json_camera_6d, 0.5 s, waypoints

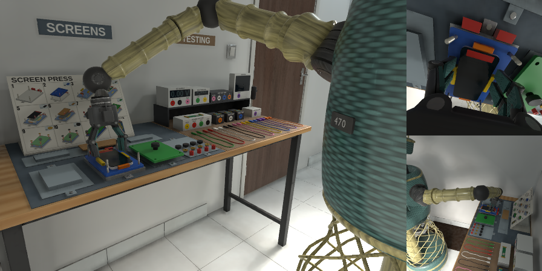R -314 49 871, 12 98 12, 76 -17 63, 81. Base. Camera 349, 3 -96 -29
{"arm": {"position": [-0.314, 0.049, 0.871], "rotation": [-0.639, -0.014, 0.769, 0.759, -0.172, 0.628], "gripper": 0.081}, "base": [0.000, 0.000, 0.000]}

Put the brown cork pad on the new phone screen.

{"arm": {"position": [-0.318, 0.028, 0.869], "rotation": [-0.599, -0.031, 0.800, 0.792, -0.166, 0.587], "gripper": 0.080}, "base": [0.001, 0.000, 0.001]}
